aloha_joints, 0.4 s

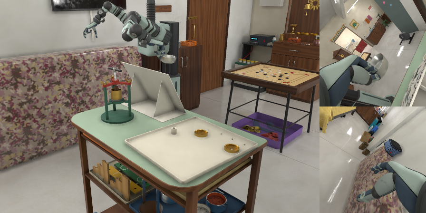R joints 168 65 46 126 80 -6 -26, 423 -333 354, 1 1 -100, 98 -18 1, 74, tips 13 -4 105, 20 83 105, 5 83 105, -8 34 55. L joints 120 11 -54 73 64 -87 56, 287 559 333, -25 3 -97, 96 -13 -26, 0, tips 12 -32 105, 19 -42 106, 5 -45 106, -8 -36 47. Torso joints 740. Base. Camera 1062 1928 635, -46 -81 -36, -87 49 0
[2.099, 0.185, -0.943, 1.275, 1.122, -1.516, 0.974, 0.00, 0.012, -0.032, 0.105, 0.019, -0.042, 0.106, 0.005, -0.045, 0.106, -0.008, -0.036, 0.047, 2.940, 1.130, 0.800, 2.196, 1.403, -0.110, -0.462, 0.92, 0.013, -0.004, 0.105, 0.020, 0.083, 0.105, 0.005, 0.083, 0.105, -0.008, 0.034, 0.055, 0.740, 0.000, 0.000, 0.000]

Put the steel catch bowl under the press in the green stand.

[2.099, 0.192, -0.944, 1.270, 1.119, -1.514, 0.973, 0.00, 0.014, -0.043, 0.101, 0.018, -0.037, 0.104, 0.004, -0.040, 0.103, -0.008, -0.036, 0.047, 2.942, 1.123, 0.804, 2.203, 1.404, -0.113, -0.452, 0.92, 0.013, -0.004, 0.105, 0.020, 0.083, 0.105, 0.005, 0.083, 0.105, -0.008, 0.034, 0.055, 0.740, 0.017, -0.036, 0.029]
